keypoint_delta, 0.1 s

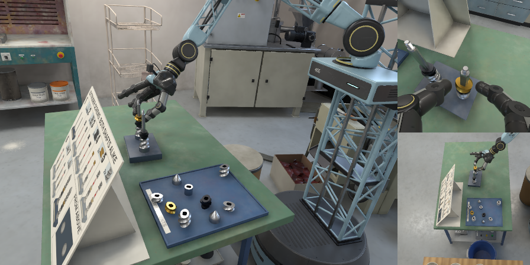R -178 407 918, -51 70 -50, -70 1 72, 41, tips 0 -33 176, 30 124 157, 0 31 178, -30 124 157. Camera 532, 3 46 89, 100 -6 0

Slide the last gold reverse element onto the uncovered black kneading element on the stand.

R533492494492504510503504507t500500500i500500500m500499500r500500500
